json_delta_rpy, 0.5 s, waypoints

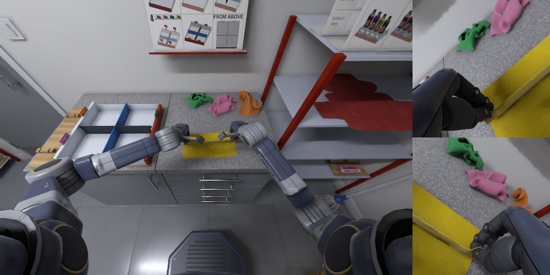R 563 -133 51, 13 1 -99, 99 9 13, 0, tips 15 42 124, 23 49 124, 5 49 124, -10 43 56, -22 42 51. L 541 97 57, 13 -1 -99, -99 7 -13, 0, tips 18 -44 125, 26 -51 126, 6 -43 122, -10 -43 56, -22 -42 51. Base. Head 0 52. Camera 109 0 635, 61 0 -79, 0 -100 0

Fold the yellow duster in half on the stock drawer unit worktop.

{"right": {"position": {"x": -27.7, "y": -0.7, "z": -27.2}, "rotation": {"roll": 0.0, "pitch": -0.5, "yaw": 0.3}, "thumb": {"thumb_x": 5.1, "thumb_y": 34.4, "thumb_z": -19.6}, "index": {"index_x": -4.6, "index_y": -15.4, "index_z": -8.1}, "middle": {"middle_x": -1.0, "middle_y": -15.1, "middle_z": -9.7}, "ring": {"ring_x": -0.2, "ring_y": 0.3, "ring_z": -0.1}, "little": {"little_x": 0.4, "little_y": 0.0, "little_z": -0.1}}, "left": {"position": {"x": -34.0, "y": -0.1, "z": -33.5}, "rotation": {"roll": 0.0, "pitch": 0.0, "yaw": 0.5}, "thumb": {"thumb_x": 2.5, "thumb_y": -38.0, "thumb_z": -21.1}, "index": {"index_x": -9.0, "index_y": 20.7, "index_z": -10.2}, "middle": {"middle_x": -1.9, "middle_y": 10.8, "middle_z": -7.8}, "ring": {"ring_x": -0.5, "ring_y": 0.6, "ring_z": 0.5}, "little": {"little_x": 0.5, "little_y": 0.2, "little_z": 0.5}}, "base": {"forward": 0.1, "left": 0.0, "turn_left": 0.0}}
